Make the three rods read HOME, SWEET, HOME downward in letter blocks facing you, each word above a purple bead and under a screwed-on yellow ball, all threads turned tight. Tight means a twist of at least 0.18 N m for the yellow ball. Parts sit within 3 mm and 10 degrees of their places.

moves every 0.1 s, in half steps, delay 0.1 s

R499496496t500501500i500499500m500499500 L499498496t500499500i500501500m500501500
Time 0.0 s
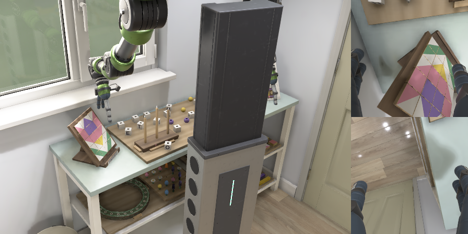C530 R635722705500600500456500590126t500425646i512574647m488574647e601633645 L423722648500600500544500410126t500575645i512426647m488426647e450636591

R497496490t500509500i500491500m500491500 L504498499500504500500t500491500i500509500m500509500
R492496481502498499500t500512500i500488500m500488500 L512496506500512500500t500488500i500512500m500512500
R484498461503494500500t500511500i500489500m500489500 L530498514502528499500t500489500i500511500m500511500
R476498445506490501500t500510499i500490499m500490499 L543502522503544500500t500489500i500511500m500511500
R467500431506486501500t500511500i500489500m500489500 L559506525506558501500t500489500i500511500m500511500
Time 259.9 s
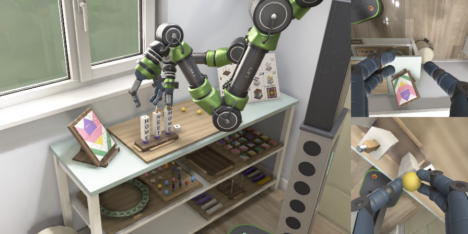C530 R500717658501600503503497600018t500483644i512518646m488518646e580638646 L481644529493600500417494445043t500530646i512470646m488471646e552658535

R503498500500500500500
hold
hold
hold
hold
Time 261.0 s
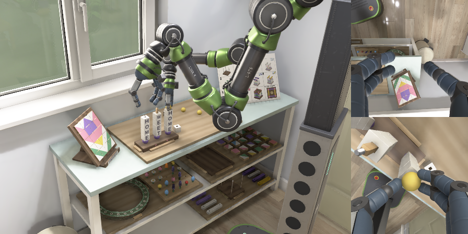C530 R500716658501600503507497600023t500481644i512520646m488520647e580639646 L481644529493600500417494445043t500530646i512470646m488471646e552658535

R504474499500502500500
R503470500500496500500
R503470500500494500500t500498500i500501500m500502500
R503474500500490500500t500497501i500501500
R503482500t500497501
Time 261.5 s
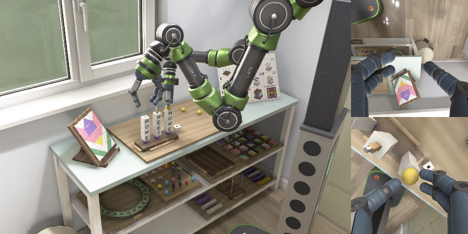C530 R500711658500600504506496600027t500479644i512523647m488523647e582640645 L481644529493600500417494445043t500530646i512470646m488471646e552658535

R503490500t500497501
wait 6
R502498499
hold
hold
hold
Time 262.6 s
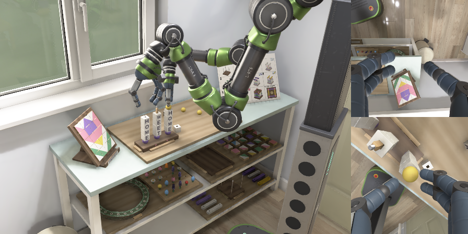C530 R500710658501600504504496600031t500475646i512523647m488524647e581640645 L481644529493600500417494445043t500530646i512470646m488471646e552658535

R510492512t500496500i500504500m500504500
R519488526t500494500i500506500m500506500
R533484553498498501500
R547488577
R559498599497496500500
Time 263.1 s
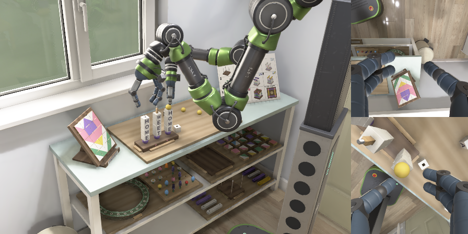C530 R503708664500600503503497600042t500470646i512529647m488529647e583641647 L481644528493600500417494445043t500530646i512470646m488471646e552658535

R567510611497494500500
R569522614497492500500
R568528615497492500500
R563536603497494500500
R555538590497494500500
